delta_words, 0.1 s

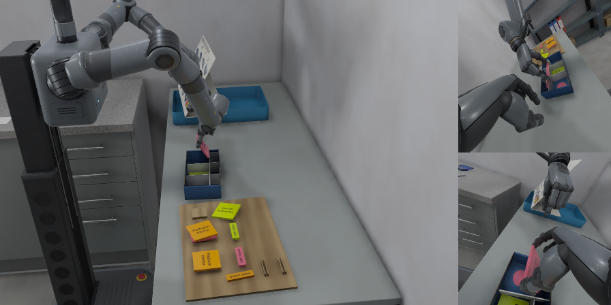R -130 783 1566, -34 94 0, 8 3 100, 48, tips 17 4 124, 28 90 125, 6 45 64, -14 43 56. L -138 737 1737, 4 100 -7, -46 9 88, 10, tips 17 -28 124, 25 -65 125, 6 -44 75, -13 -40 67. Base. Camera 909, -1 47 88, 100 3 0

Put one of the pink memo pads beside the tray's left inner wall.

R left 4 down 13 near 2 tipaway 1 tipleft 1 close 15t502512500i499489500m500500500r500500500 L right 0 open 1t500500500i500500500m500500501r500499500 B500500500
